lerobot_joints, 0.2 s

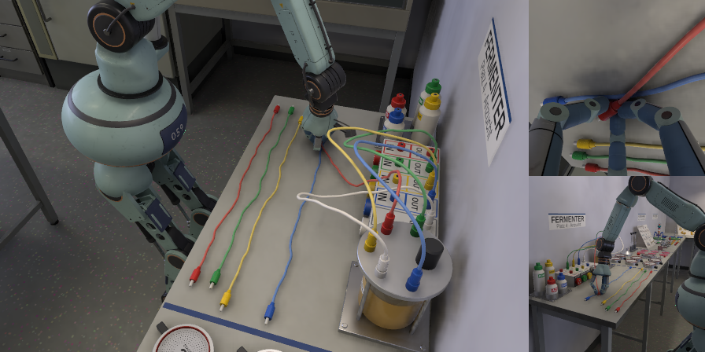R joints -1 43 105 35 33 109, 452 91 12, -6 31 -95, -76 -63 -16, 8, tips 0 -18 145, 6 6 143, -7 5 144. Torso joints 289. Base. Camera 602 -827 756, -23 69 -69, 95 31 -1
{"j1.pos": -1.4, "j2.pos": 42.9, "j3.pos": 105.4, "j4.pos": 35.1, "j5.pos": 32.8, "j6.pos": 109.5, "grip.pos": 5, "thumb_x.pos": 0.0, "thumb_y.pos": -18.3, "thumb_z.pos": 145.3, "index_x.pos": 6.4, "index_y.pos": 5.5, "index_z.pos": 142.9, "middle_x.pos": -7.1, "middle_y.pos": 5.0, "middle_z.pos": 144.5, "t1.pos": 288.8, "forward.pos": 0.0, "left.pos": 0.0, "turn_left.pos": 0.0}

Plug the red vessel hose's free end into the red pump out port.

{"j1.pos": -1.8, "j2.pos": 44.3, "j3.pos": 104.5, "j4.pos": 33.7, "j5.pos": 32.7, "j6.pos": 111.1, "grip.pos": 0, "thumb_x.pos": 0.0, "thumb_y.pos": -2.7, "thumb_z.pos": 138.9, "index_x.pos": -5.5, "index_y.pos": -2.6, "index_z.pos": 135.3, "middle_x.pos": 8.1, "middle_y.pos": -4.1, "middle_z.pos": 134.5, "t1.pos": 288.1, "forward.pos": 0.0, "left.pos": -0.1, "turn_left.pos": 0.0}
